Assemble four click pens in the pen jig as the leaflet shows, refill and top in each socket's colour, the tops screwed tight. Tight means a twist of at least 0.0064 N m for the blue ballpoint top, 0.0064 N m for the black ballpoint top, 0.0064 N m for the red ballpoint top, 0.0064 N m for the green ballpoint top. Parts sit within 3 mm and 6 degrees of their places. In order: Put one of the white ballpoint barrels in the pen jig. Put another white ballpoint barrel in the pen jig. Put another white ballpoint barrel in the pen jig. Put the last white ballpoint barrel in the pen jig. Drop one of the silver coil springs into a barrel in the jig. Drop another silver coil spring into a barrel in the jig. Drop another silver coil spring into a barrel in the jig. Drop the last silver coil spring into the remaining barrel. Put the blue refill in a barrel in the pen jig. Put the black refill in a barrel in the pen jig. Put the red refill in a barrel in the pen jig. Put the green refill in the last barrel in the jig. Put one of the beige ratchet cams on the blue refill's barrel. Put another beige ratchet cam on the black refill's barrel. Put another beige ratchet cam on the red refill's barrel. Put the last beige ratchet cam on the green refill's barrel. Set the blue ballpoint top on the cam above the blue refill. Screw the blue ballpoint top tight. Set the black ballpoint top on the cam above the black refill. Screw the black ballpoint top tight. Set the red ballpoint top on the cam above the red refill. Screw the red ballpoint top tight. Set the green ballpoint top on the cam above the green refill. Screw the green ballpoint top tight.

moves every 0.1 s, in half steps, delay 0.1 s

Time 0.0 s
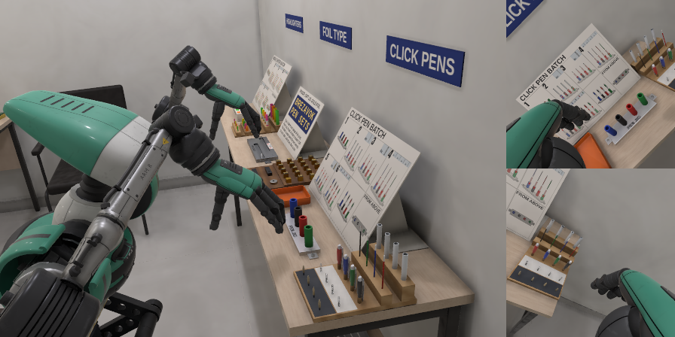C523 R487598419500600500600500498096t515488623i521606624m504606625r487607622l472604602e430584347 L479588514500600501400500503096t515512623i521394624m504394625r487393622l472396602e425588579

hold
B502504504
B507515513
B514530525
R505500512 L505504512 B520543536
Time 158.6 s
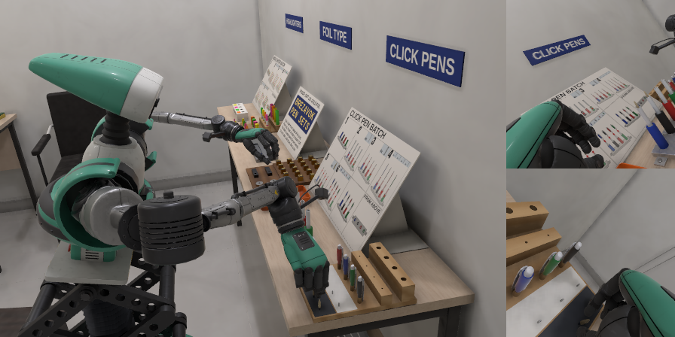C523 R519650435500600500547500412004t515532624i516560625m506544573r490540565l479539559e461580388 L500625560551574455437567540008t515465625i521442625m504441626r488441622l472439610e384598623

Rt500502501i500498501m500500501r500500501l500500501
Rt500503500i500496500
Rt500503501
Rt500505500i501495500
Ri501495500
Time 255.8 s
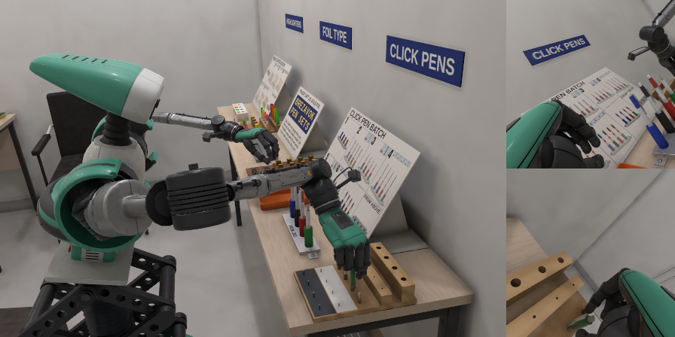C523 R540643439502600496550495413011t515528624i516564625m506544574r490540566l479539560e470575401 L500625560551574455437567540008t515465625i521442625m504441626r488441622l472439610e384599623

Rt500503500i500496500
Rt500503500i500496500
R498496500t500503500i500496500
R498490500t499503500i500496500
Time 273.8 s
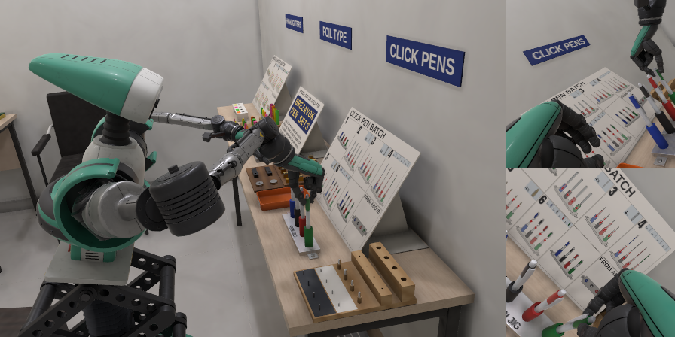C523 R521623485504600495596498526001t516535624i516556625m506545563r490543556l478542551e467573398 L500625559551574455437567540008t515465625i521442625m504441626r488441622l472439610e384599623

hold
hold
hold
Rt500504499i501495499
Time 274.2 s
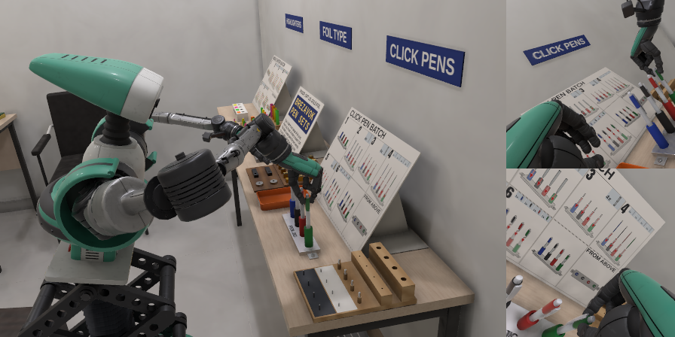C523 R521623485503600495600497508001t516535624i516556625m506545563r490543556l478542551e469570403 L500625560551574455437567540008t515465625i521442625m504441626r488441622l472439610e384599623

Rt499500500i500499500
Rt500499500i500501500
Rt501498500i500501500
Rt501498500i500502500
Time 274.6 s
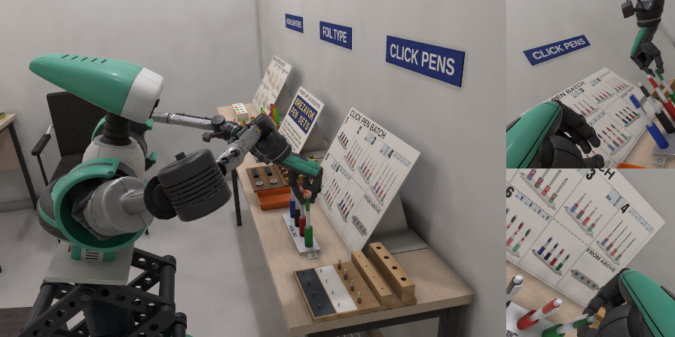C523 R521623485503600494600497508003t515533624i516557626m506545563r490543556l478542551e469570403 L500626560551574455437567540008t515465625i521442625m504441626r488441622l472439610e384599623

Rt500497500i499503500
Rt500492500i499510499m500498503r500499504l500498503
Rt499493500m500499504l500499503
R500498500t499496500m500499507r500498507l501498506
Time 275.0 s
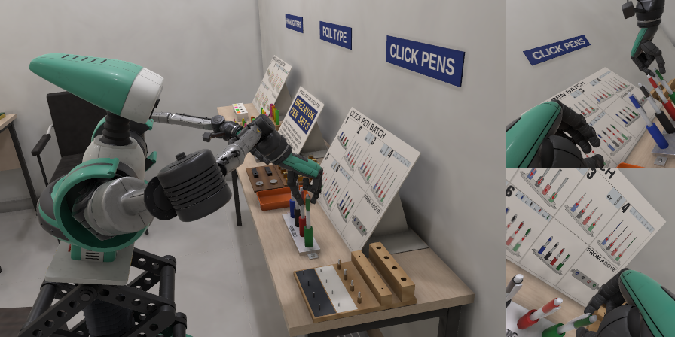C523 R521623485503600494600497508011t516528624i516563625m506544564r490542558l478541552e469570403 L500625560551574455437567540008t515465625i521442625m504441626r488441622l472439610e384599623

Rl501499503
R497498506502502496500m500500503r500501503l500500502
R490496513510504487500m500500502r500500502l500500502
R482496520512504479500m500500502r500500502e494494497
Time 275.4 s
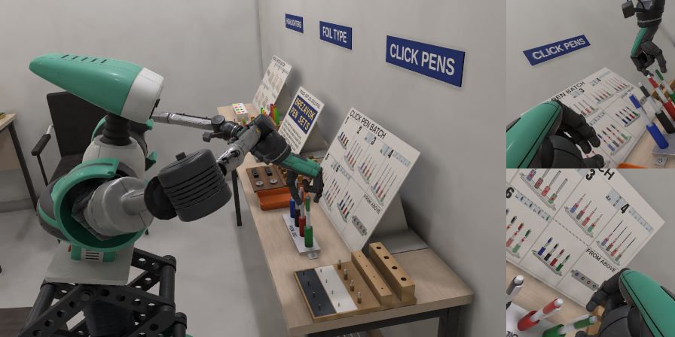C523 R521623486505600496600495507015t515526624i515568625m506544570r490541563l478540556e469570403 L500625560551574455437567540008t515465625i521442625m504441626r488441622l472439610e384599623

R469500523509506473500m500500502
R462504518503506470500m500500502r500499501l500500501
R459506505500506468500m500500502r500499501l500500501
R466506494500506468500m500500502
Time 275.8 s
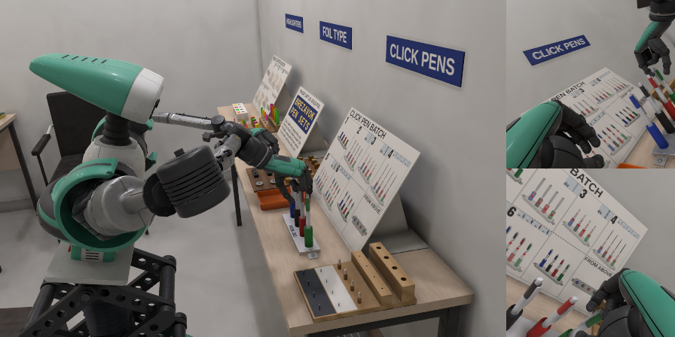C523 R516623490524597500597476503015t515526624i515568625m506543572r490540565l478540558e469568404 L500625560551574455437567540008t515465625i521442625m504441626r488441622l472439610e384599623

R479506490499506470500m500500502
R491506493501506478500l501499501
R496504496499502488500
hold
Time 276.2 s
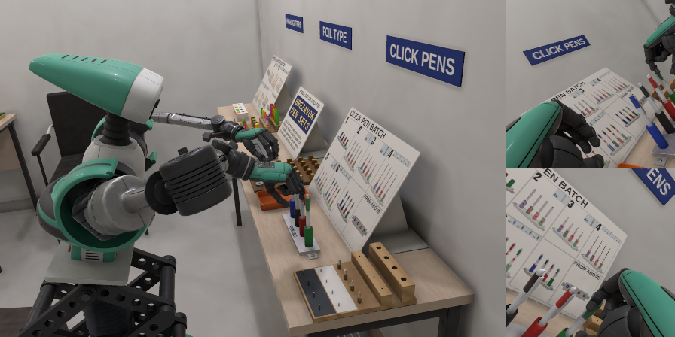C523 R513624488541591500591459499015t515526624i515568625m506543574r490540566l479539559e470569405 L500625560551574455437567540008t515465625i521442625m504441626r488441622l472439610e384599623

hold
hold
R504500500e500496504
R508500499500502500500e500494502
R516500498e500498500
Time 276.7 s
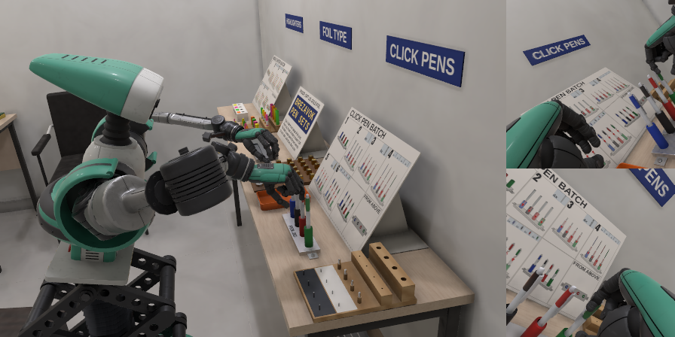C523 R513624488542591499591458499015t515526624i515568625m506543574r490540566l479539560e470568405 L500625560551574455437567540008t515465625i521442625m504441626r488441622l472439610e384599623

R521500496e499500494
R521500492
R517498490
R510500485
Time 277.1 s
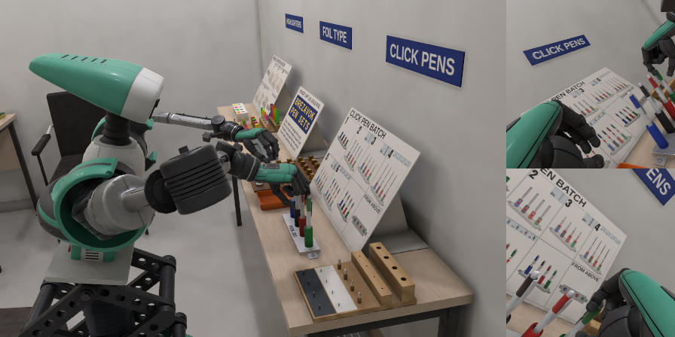C523 R516624487542591499591458499015t515526624i515568625m506543574r490540566l479539560e470568405 L500626560551574455437567540008t515465625i521442625m504441626r488441622l472439610e384599623

R504500482
R498500482i499501500
R490500483i499500500
R485500488
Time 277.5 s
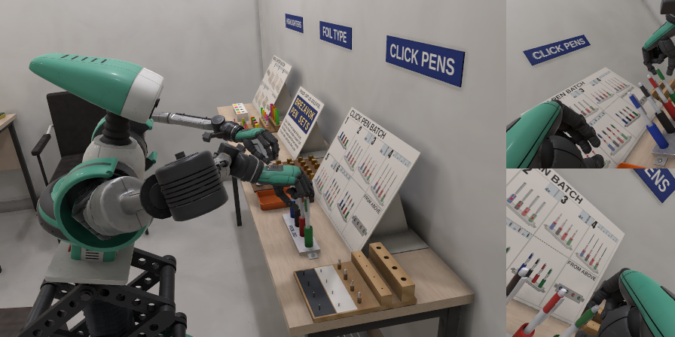C523 R518624484542591499591458499015t515526624i515568625m506543574r490540566l479539560e468570402 L500626560551574455437567540008t515465625i521442625m504441626r488441622l472439610e384599623

R482500496
R481500504
R483500510
R488498517
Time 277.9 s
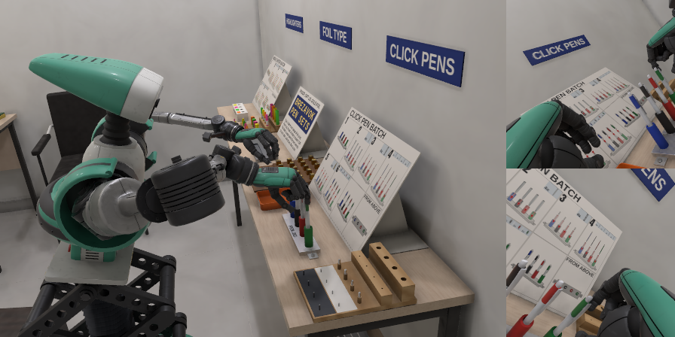C523 R515625483542591499591458498016t515526624i515569625m507543574r490540566l479539560e467570400 L500625560551574455437567540008t515465625i521442625m504441626r488441622l472439610e384599623

R495498522i501498500
R504500521
R512502517
R517502508e503494508
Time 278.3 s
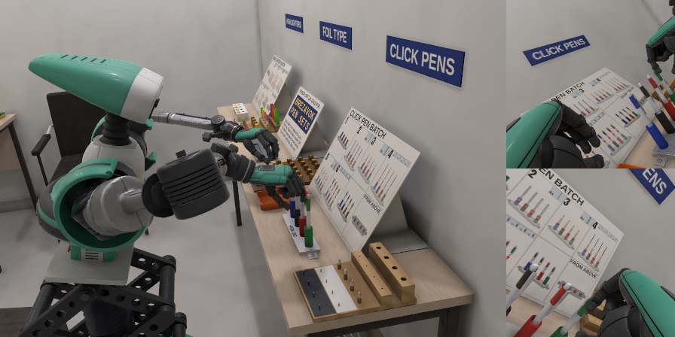C523 R513624486542591499591458498015t515526624i515568625m507543574r490540566l479539560e469569404 L500625560551574455437567540008t515465625i521442625m504441626r488441622l472439610e384598623

R518500500
R517498494i499501500
R514498487
R508500483
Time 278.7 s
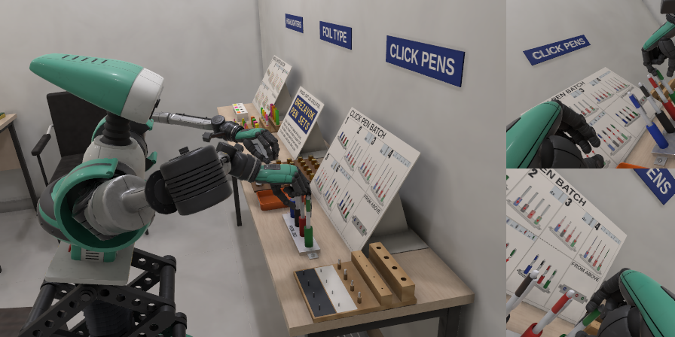C523 R517625487542591499591458498015t515526624i515568625m507543574r490540566l479539560e470569405 L500626560551574455437567540008t515465625i521442625m504441626r488441622l472439610e384599623

R502500482
R494500483
R485498486
R483500492i500499500
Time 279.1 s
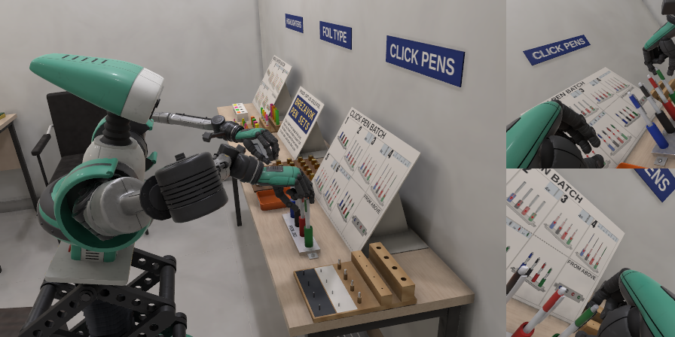C523 R518625484542591499591458499016t515525624i515569625m507543574r490540566l479539560e468570401 L500626560551574455437567540008t515465625i521442625m504441626r488441622l472439610e384599623

R480500498
R483500506
R486498513
R492500519
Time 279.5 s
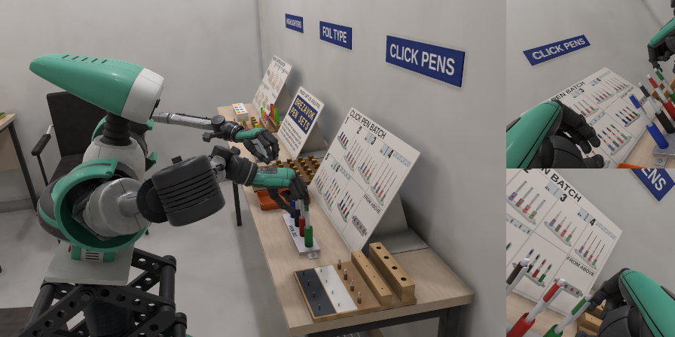C523 R514625483542591499591458498016t515525624i515569625m507543574r490540566l479539560e467570400 L500625560551574455437567540008t515465625i521442625m504441626r488441622l472439610e384599623

R500500520i501499500e512492521
R508500519e510492519
R517502514e507492513
R518502504
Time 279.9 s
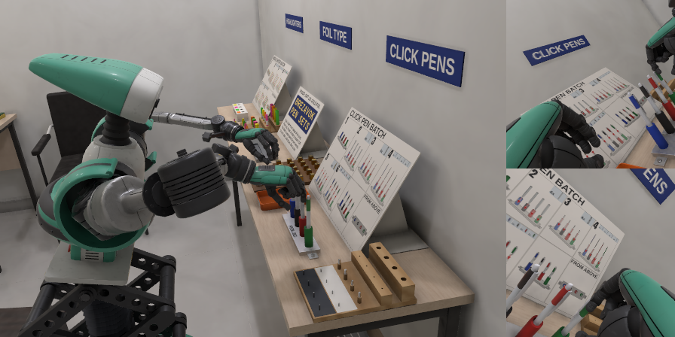C523 R514625486542591499591458498015t515525624i516568625m507543574r490540566l479539560e469569404 L500625560551574455437567540008t515465625i521442625m504441626r488441622l472439610e384599623

R518500498i499501500
R515498490
R512500485
R504500482
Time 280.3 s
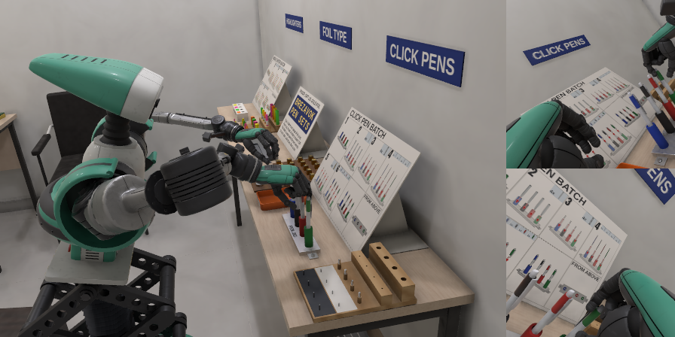C523 R517625487542591499591458498015t515525624i515568625m507543574r490540566l479539560e470569404 L500625560551574455437567540008t515465625i521442625m504441626r488441622l472439610e384599623

R498500480502498502500
R502498480501490512500
R510496481499482522500
R518494488499476526500i500499500
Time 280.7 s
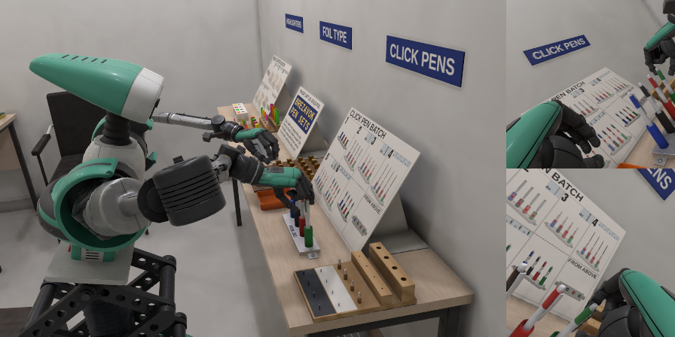C523 R518625483537593501593463502016t515525624i515569625m507543574r490540566l479539560e465572397 L500625560551574455437567540008t515465625i521442625m504441626r488441622l472439610e384599623

R520494498497474528500
R519494508497474528500
R513494512495476528500e498490502
R507494513495476528500
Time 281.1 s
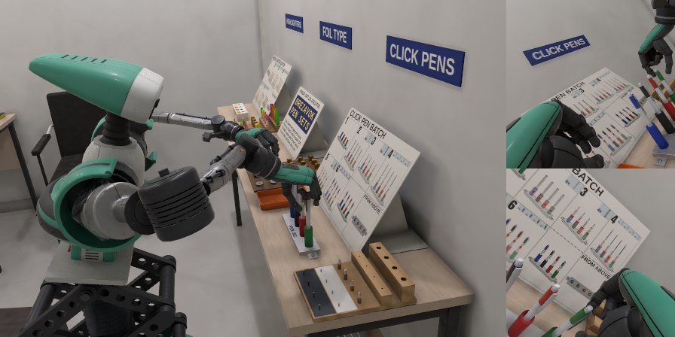C523 R521625482520598503596479518015t515525624i515568625m507543574r490540566l479539560e463573394 L500625560551574455437567540008t515465625i521442625m504441626r488441622l472439610e384599623

R505494513493476525500
R503496508496484518500
hold
hold
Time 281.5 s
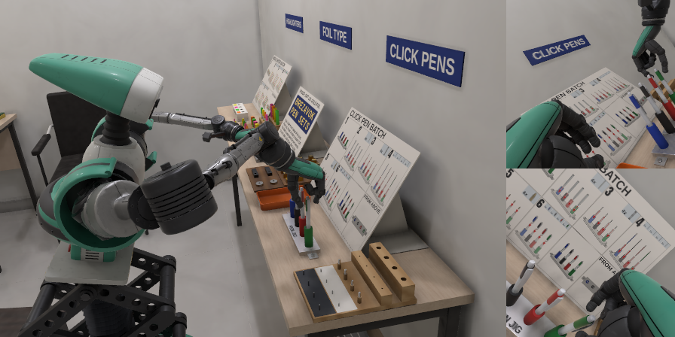C523 R522624485503600501594497533015t515526624i515568625m507543574r490540566l479539560e464571396 L500626560551574455437567540008t515465625i521442625m504441626r488441622l472439610e384599623

hold
R498500500
Rt500502500i500497500
R500498498t500504500i500495500
